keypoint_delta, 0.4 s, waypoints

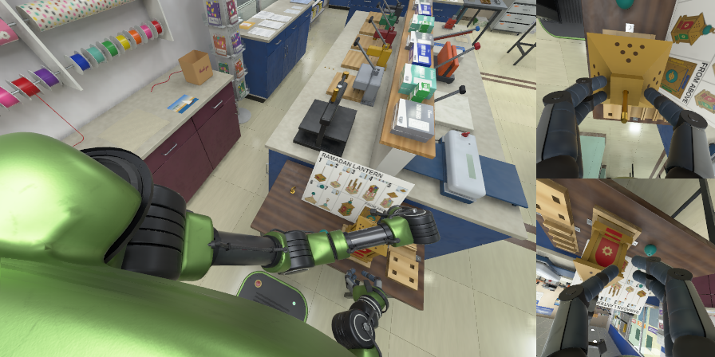R 321 730 75, 22 77 59, -96 28 -1, 17, tips 0 -18 146, 12 16 147, -12 17 147. L 427 704 224, -2 100 -2, 44 2 90, 50, tips 0 34 145, 12 -33 147, -12 -33 147. Base. Camera 934, 0 83 55, 100 0 0

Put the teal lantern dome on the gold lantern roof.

R500500500505499500496501500t500500500i500500500m500500500 L499491500504500507497500491t500504501i500495500m500495500
